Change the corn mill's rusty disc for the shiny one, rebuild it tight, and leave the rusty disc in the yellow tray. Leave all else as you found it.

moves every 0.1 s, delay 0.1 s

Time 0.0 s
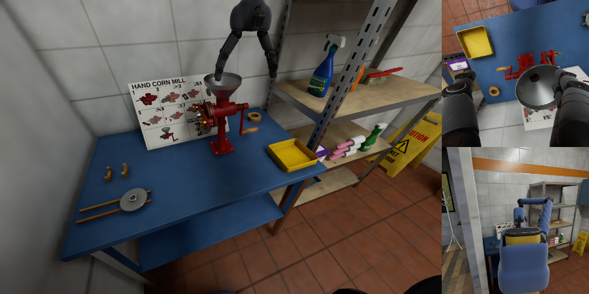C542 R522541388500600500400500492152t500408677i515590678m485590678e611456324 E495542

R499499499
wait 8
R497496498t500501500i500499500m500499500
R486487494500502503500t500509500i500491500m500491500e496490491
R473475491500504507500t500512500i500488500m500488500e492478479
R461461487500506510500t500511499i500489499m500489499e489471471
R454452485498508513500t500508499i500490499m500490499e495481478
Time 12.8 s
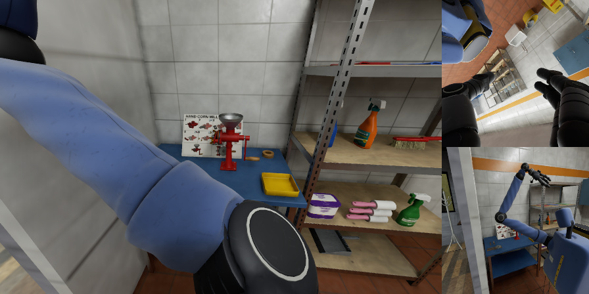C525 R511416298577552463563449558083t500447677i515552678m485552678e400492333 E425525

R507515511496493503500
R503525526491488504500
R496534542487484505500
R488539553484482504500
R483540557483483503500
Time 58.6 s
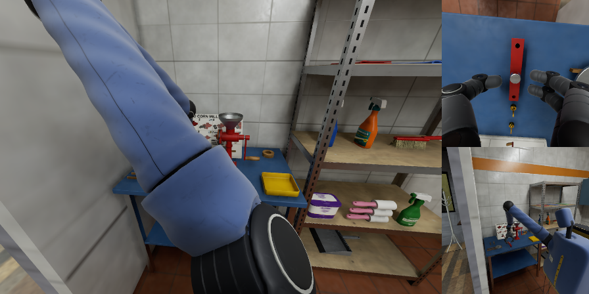C525 R460624432504600500400504508053t500463662i515539667m485539667e428469348 E425525

R498475523498500474500t500476510i500515506m500515506
R500481526498500471500t500484504i500514503m500514503
R500483526497500470500t500493500
R500483525497500470500
R501483526498500470500i500502500m500502500
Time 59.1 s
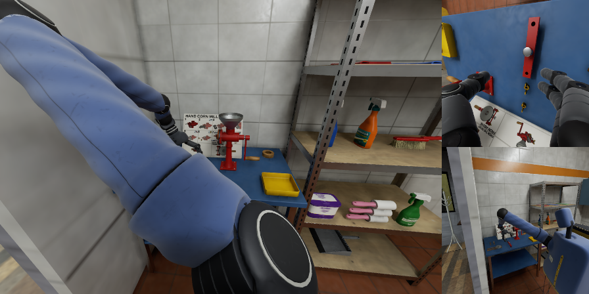C525 R461610446554584495417555507102t500437677i515561678m485561678e404491340 E425525

R502483525498500470500
R503483524498500470500
R506483525498500470500
R510482525498500471500e482576514
R515480524498500472500e486577513
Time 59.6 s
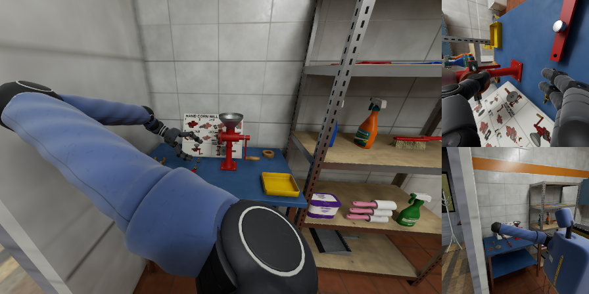C525 R465601460589545492455589504103t500437676i515562678m485562678e391526344 E425525

R520478521498499473500e490582510
R524478520498499474500e494587511
R526480517498499477500
R529483514499500481500
R532488507499499487500
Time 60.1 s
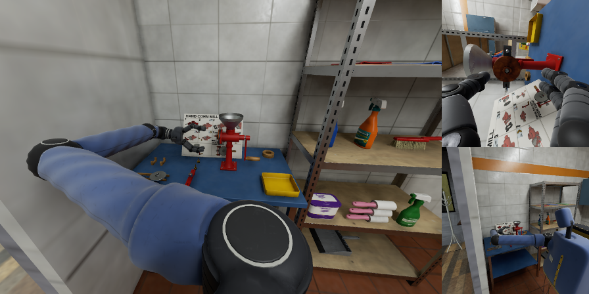C525 R477590470599507490493600501103t500437676i515562678m485562678e389563349 E425525

R534493501500499493500
R533496497
R531498497
R528499497
R525499497t500505500i500496500m500496500
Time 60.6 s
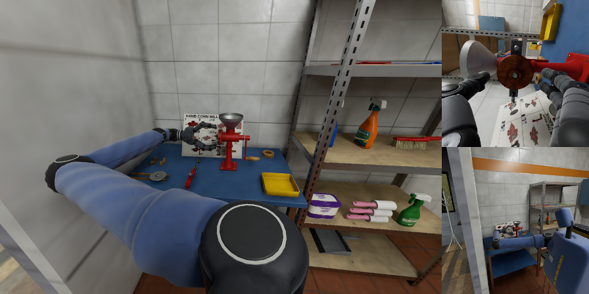C525 R493588470600501491499600501103t500437676i515562678m485562678e390572351 E425525

R516498497t500506500i500495500m500495500
Ri500495500m500495500
Ri500495500m500495500
Ri500495500m500495500
R501499499t500501500i500495500m500495500
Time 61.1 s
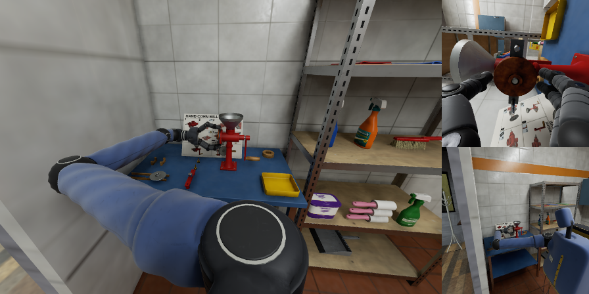C525 R497588469600500491500600501090t500443676i515555678m485555678e391572351 E425525

Rt500502500i500495500m500495500
Rt500503500i500495500m500495500
Rt500505500i500495500m500495500
Rt500505500i500495499m500495499
Rt500501500i500499500m500499500
Rt500505500i500496500m500496500
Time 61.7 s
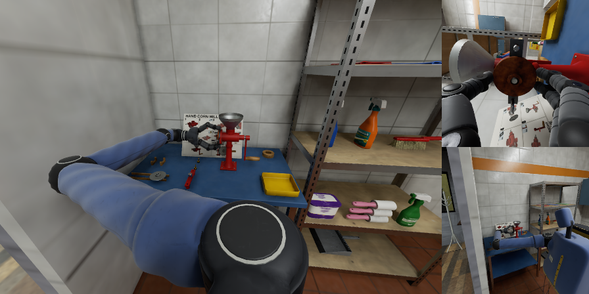C525 R497588469600500491500600500082t500446676i515550678m485550678e391572351 E425525

Rt500511500i500492500m500492500
Rt500515499i500488499m500489499
Rm500489499
Rt500515498i500487499m500488499
hold
Rm500488499
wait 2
R493498499
R486498500
R482498500
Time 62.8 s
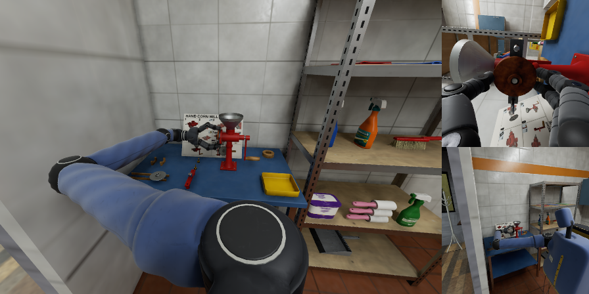C525 R496588470600500491500600500079t500448676i515549678m485549678e391572351 E425525

R481498500
R475497498499500501500
R470497493499499504500
R474496478497496510500
R484495461495493517500
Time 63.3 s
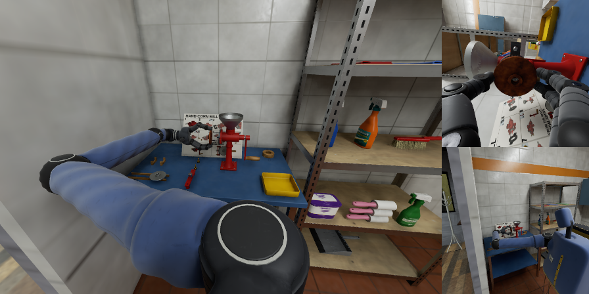C526 R482589468600504493496600499079t500448676i515549678m485549678e386564343 E425525

R491495449493491523500
R495496447493491525500
R501498450492491526500e499420458
R508500456492491525500e508425468
R518502463492491525500e516427480
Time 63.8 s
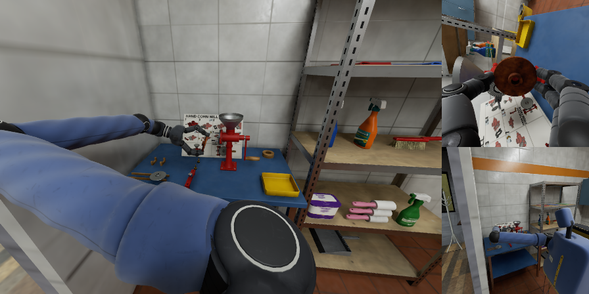C525 R478589446592539505462591484079t500448676i515549678m485549678e381531322 E425525

R527503468492491526500e523428493
R536504473492491526500
R541505477492491526500
R546507480492491526500
R549507481492491525500
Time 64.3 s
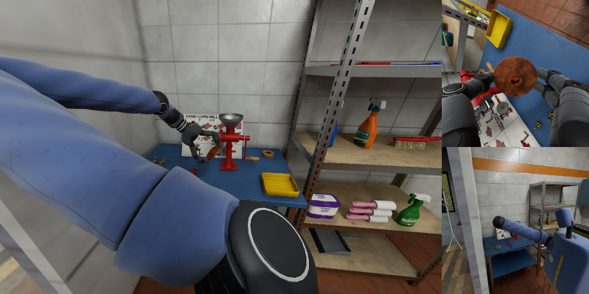C525 R495594430559580511429558461079t500448676i515549678m485549678e398489322 E425525

R553508482493491524500e564443549
R557508483494491522500e573448555
R560509487495493519500e574460558
R559509490495495515500e571473557
R559510494496496511500e566484553
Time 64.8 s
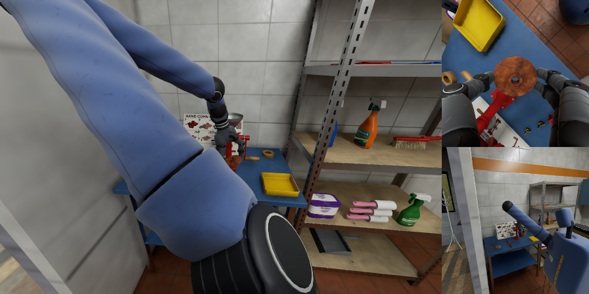C525 R519600422525597507420525445079t500448676i515549678m485549678e426467343 E425525

R559509496498496508500
R559509497498497507500
R560508497498498506500
R560509497499498506500
R559510497499498506500e565505537
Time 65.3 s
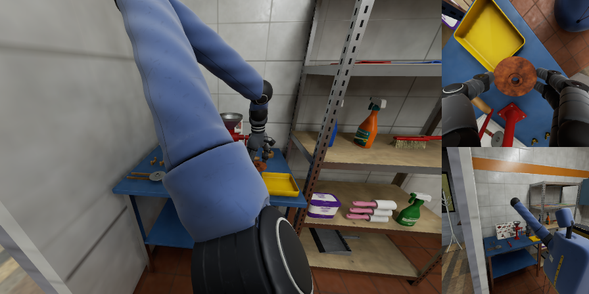C525 R550606420508600502422508438079t500448676i515549678m485549678e460461368 E425525

R557512496499498505500e563508534
R552513497499498503500e555513530
R540513497499499502500
R527512497
R514506498
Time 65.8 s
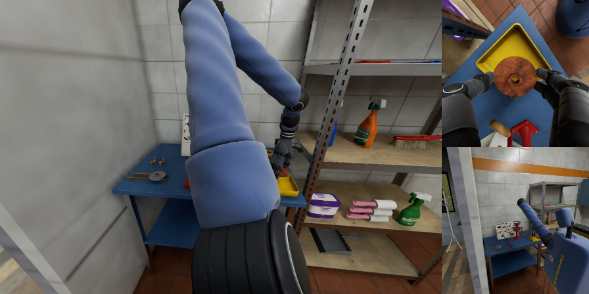C526 R578615419499600499423499436079t500448676i515549678m485549678e492466385 E425525

R504500498
hold
hold
R495505499
R491514500
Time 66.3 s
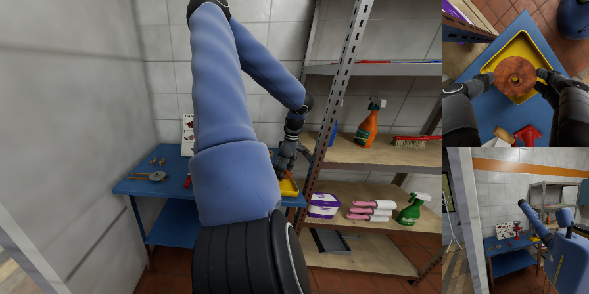C525 R580616419499600500423499436079t500448676i515549678m485549678e493467386 E425525

R490519500
R493521499
R497520498
R500517499
R501509499
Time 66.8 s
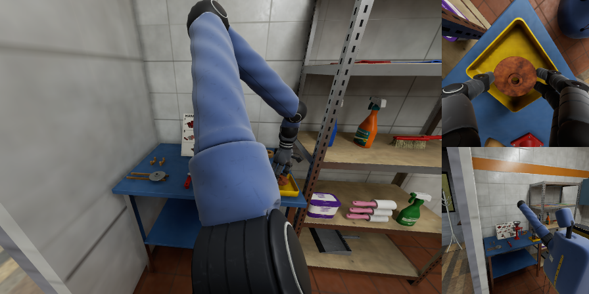C526 R576628419500600499423499436079t500448676i515549678m485549678e493473391 E425525

hold
hold
hold
R500498499
R500500499
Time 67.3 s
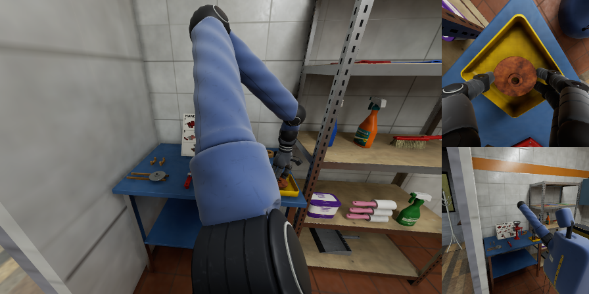C525 R576629419500600500423500436079t500448676i515549678m485549678e493473391 E425525

R501503499
R501503499
R501503499
R501502499
R501502498
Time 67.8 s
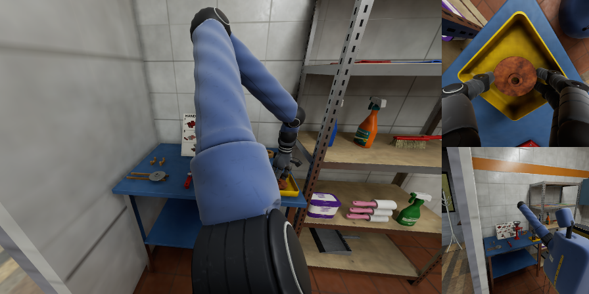C526 R576632419499600500423499436079t500448676i515549678m485549678e494475392 E425525

R500499499
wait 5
R501499498t500509499i500492499m500493499
R502498498t500501500i500499500m500499500
Rt500499500i500501500m500501500
R501495498t500498500i500503500m500503500
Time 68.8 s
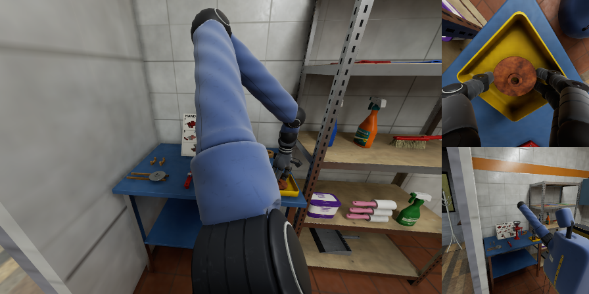C525 R576632419499600499423499436081t500446676i515550678m485549678e494475392 E425525

R500483498t500497500i500504500m500504500
R498470499i500504500m500505500
R491459500500499500500t500491500i500511500m500511500
R480455500500497500500i500509500
R460467501500494500500
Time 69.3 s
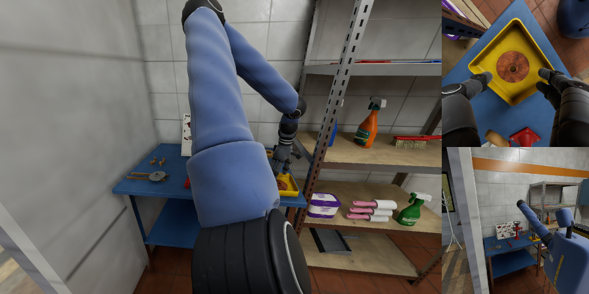C526 R574618419500600500424500435095t500440676i515557678m485557678e489469387 E425525

R443483501500492500500t500498500e458488475
R435494502500491500500e456493476
R434496502500491500500e457496476
R434496501500491501500e458498476
R434496500500490501500e461498475
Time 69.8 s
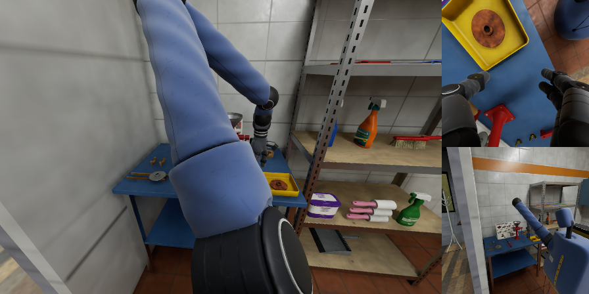C525 R539611420501600500436501423103t500437676i515561678m485562678e460462369 E425525

R435496501500490501500e464499474
R434496502500491501500e465500473
R434497502499491501500e468501474
R434497502499490501500e470502475
R434498503500490501500e472503477
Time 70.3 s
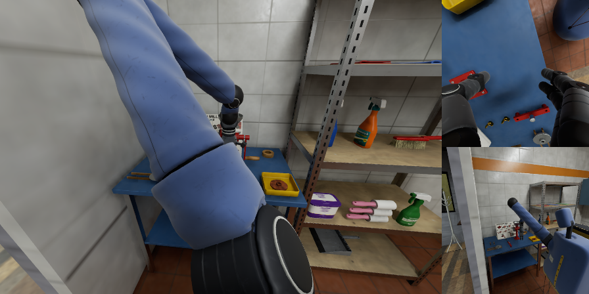C525 R504610422501600500451500413103t500436676i515561678m485562678e440461352 E425525

R435498505500491501500e475504479
R435499506500490501500e477506481
R436500506500490501500e479508483
R436500507500490501500e481508486
R435500508500490501500e482509488
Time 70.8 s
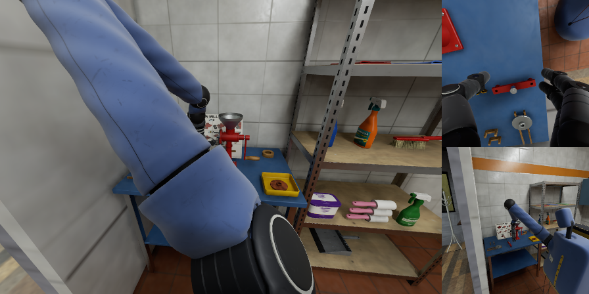C525 R472610425501600500465500406103t500436676i515561678m485562678e429463341 E425525

R436501508501490501500e483510491
R435502508501490501500e484511493
R435501508500489502500
R437502507500490501500
R442507507500492501500
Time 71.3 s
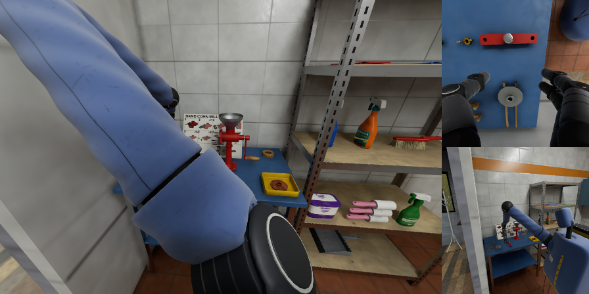C525 R434612430501600499485500401103t500436676i515561678m485562678e417470333 E425525

R449513506501494501500
R463516504
R477515502501499502500
R491509501e500507511
hold
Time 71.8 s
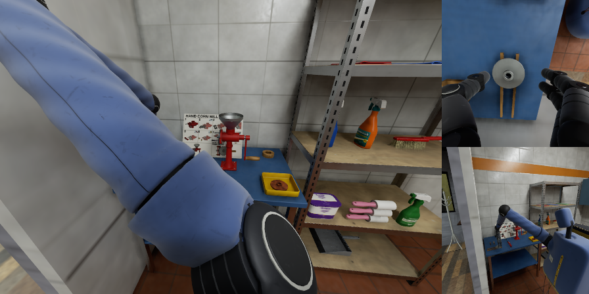C525 R416620432501600500491500400103t500436676i515561678m485562678e412476334 E425525

hold
R501498498500500500500
hold
hold
R501498500
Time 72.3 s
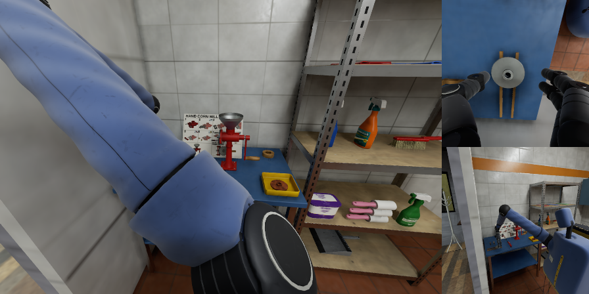C525 R416620432500600500491500400103t500436676i515561678m485562678e412476334 E425525

hold
R499500503
R497503511
R496509514
R498516508
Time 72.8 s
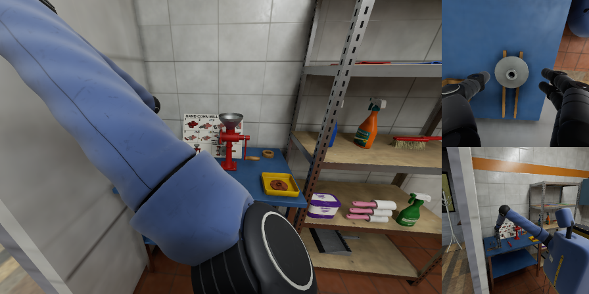C525 R414622436500600500491500400103t500436676i515561678m485562678e412479338 E425525

R499520502
R500519499
R501514498t500507500i500495500m500495500
hold
R501500499i500495500m500495500
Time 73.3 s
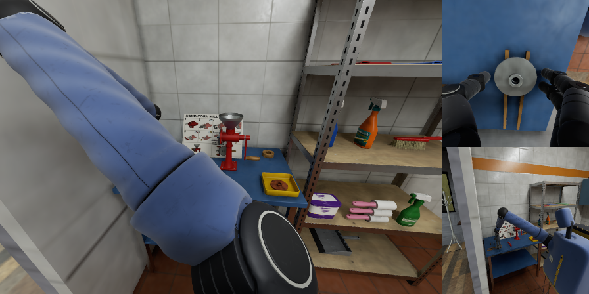C525 R414631437500600500491500400098t500440676i515559678m485560678e410484341 E425525

Rt500502500i500495500m500495500
Ri500495500m500495500
Rt500501500i500495500m500495500
Rt500503500i500495500m500495500
Rt500505500i500495500m500495500
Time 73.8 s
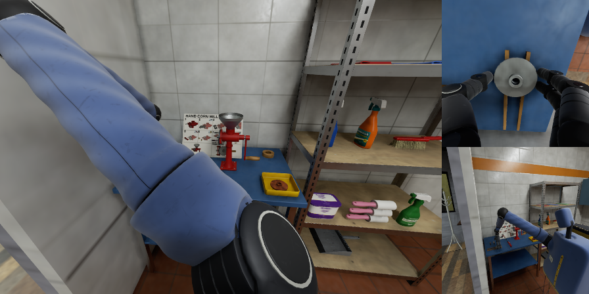C525 R414631437500600500491500400086t500444676i515552678m485553678e410484341 E425525

Rt500505500i500495500m500499500
Rt500505500i500495499m500501500
Rt500503500i500498500m500497500
Rt500509500i500494500m500491500
Rt500515499i500489499m500487499
Rt500515498i500487499
Rt500516498i500486499m500487499
Rt500516498
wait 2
R501485499501500500500
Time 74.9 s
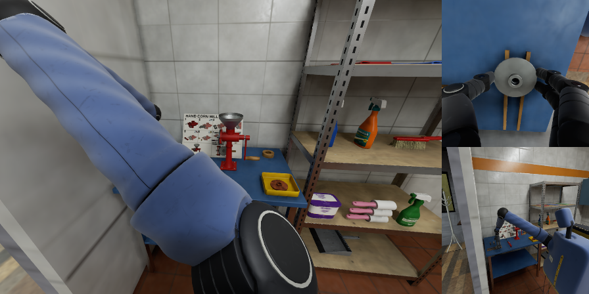C525 R414631437500600500491500400078t500449677i515549678m485550678e410484341 E425525

R503472501502502498500
R507468504506506494500
R512473507509510489500
R515479510512513485500
R518484513513515483500e473523474
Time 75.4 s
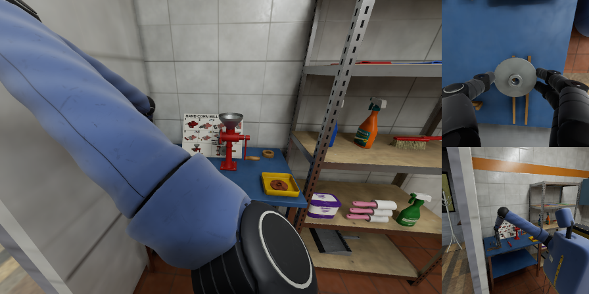C525 R419619441515598511479514403078t500449677i515549678m485550678e404483329 E425525

R519486514514515482500e472529476
R519485514515516482500
R518485513515516482500
R519486514515516482500
R519487515515515482500
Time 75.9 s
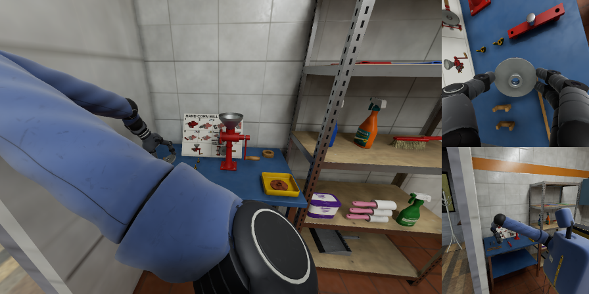C525 R430612449549584525462546420078t500449677i515549678m485550678e392498318 E425525

R519487515515515482500
R519486515515516481500
R520486515515516481500
R521486515516515481500
R522486515515515482500
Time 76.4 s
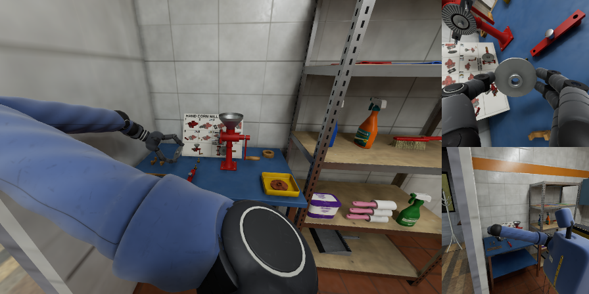C525 R440605457576559525461573444078t500449677i515549678m485550678e384517318 E425525

R525485515515516482500
R530484516515516482500
R536482516515515482500
R543480515514515482500
R545479514514515482500
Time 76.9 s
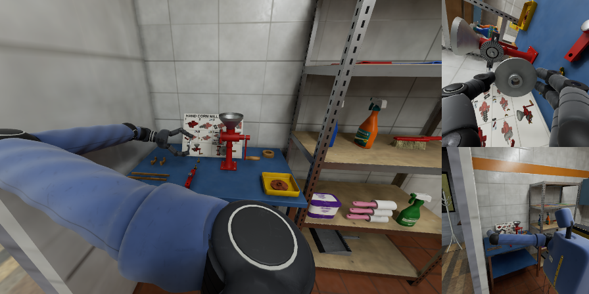C525 R456597465596527511477594476078t500449676i515549678m485551678e382543329 E425525

R544480514513514483500
R541483511511512486500
R539486508509509489500
R536490503506505493500
R535493499503502496500
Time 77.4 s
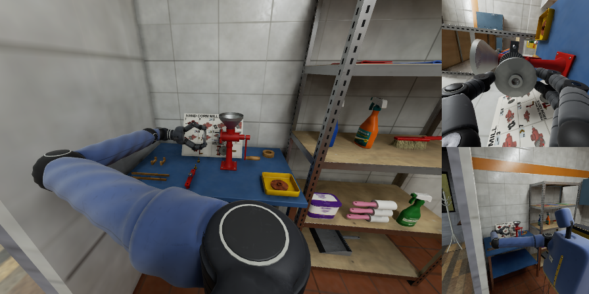C526 R478588471600502492498600499078t500449676i515549678m485551678e388565347 E425525

R531496497
R527497497500500499500
R517498497
hold
hold
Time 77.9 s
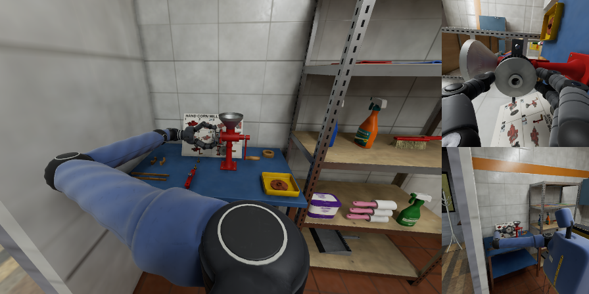C526 R491588470600500491500600500078t500449676i515549678m485551678e390569350 E425525

hold
hold
R503498498
R505498497500501501500
R507498497
R507497498
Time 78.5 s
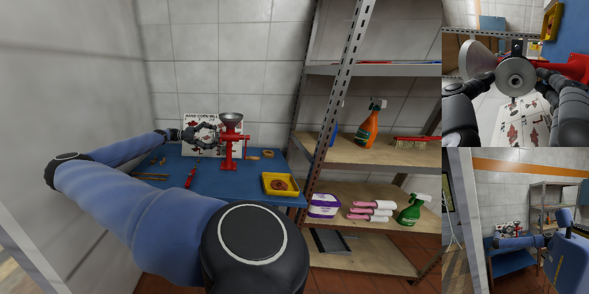C526 R492588470600501490499600500078t500449676i515549678m485551678e390568351 E425525

R506498498
R506498498
R507498498
R508498498
R507498498
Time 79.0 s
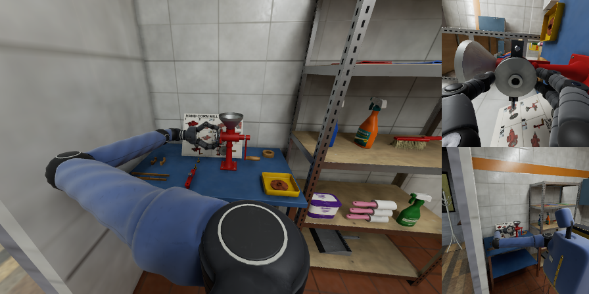C525 R495588469600501490499600500078t500449676i515549678m485551678e391569352 E425525

R506498498
R506498498
hold
hold
Rt500511499i500490499m500490499
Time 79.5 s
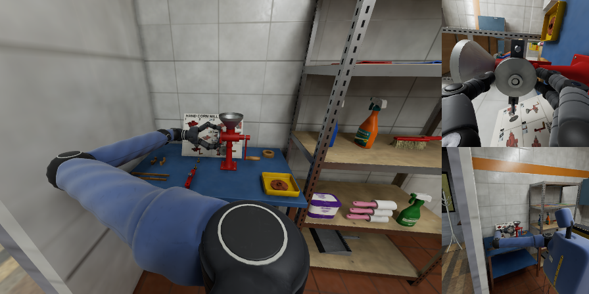C525 R497588469600501490499600500080t500448676i515549678m485551678e391569352 E425525

Rt500503500i500497500m500497500
R502498498t500499500i500501500m500501500
R500498498t500498500i500502500m500502500
R494498499t500497500i500503500m500503500
R487498500t500496500i500505500m500504500
R477498501t500492500i500509500m500508500
R469499501500500501500t500505500i500496500m500496500
R459502495501501504500t500512495i500489495m500489497
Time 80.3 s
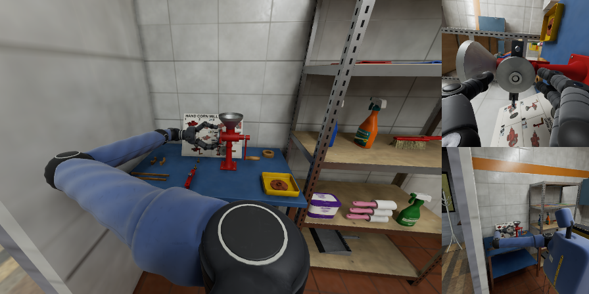C525 R491588470600501490499600500090t500443677i515555678m485556678e390568351 E425525

R455505487501500509500t500512497i500489498m500489499
R462508475501500515500t500510491i500488488m500488490e491446483
R473511464502500520500t500511488i500487484m500486483e494434479
R480514460502500523500t500512486i500488486m500488485e499426479
R482515459502500525500t500508495i500502502m500502502e506421481
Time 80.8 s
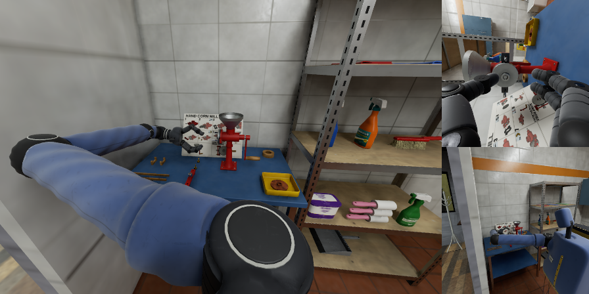C525 R472593461598520491480598502057t500459668i515538667m485539669e386548341 E425525

R484515462502501526500t500496503i500504502m500504503e512425487
R487514468503501528500t500497502i500498498m500497497e518430493
R492514474503501530500t500498497i500496494m500496493e525429499
R496512478502501532500t500504495i500496496m500496495e533427505
R498511482502501531500t500502497i500501500m500501500e539430510
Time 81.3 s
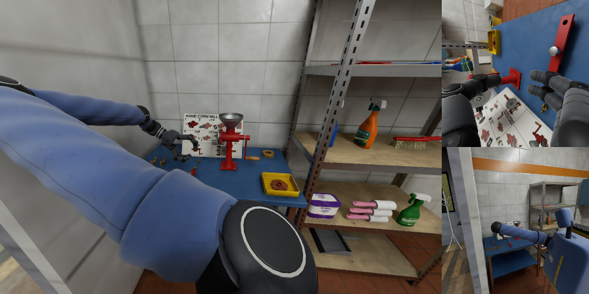C525 R463603443578562494439579506048t500463662i515533661m485534662e390511331 E425525

R500511484502501531500t500505497i500498499m500497499e543434513
R501511485502501531500t500501499i500499500m500498500
R502510486503500530500t500499502i500497499m500499499
R502511487503500529500t500500501i500499500m500499500
R501511488502500527500
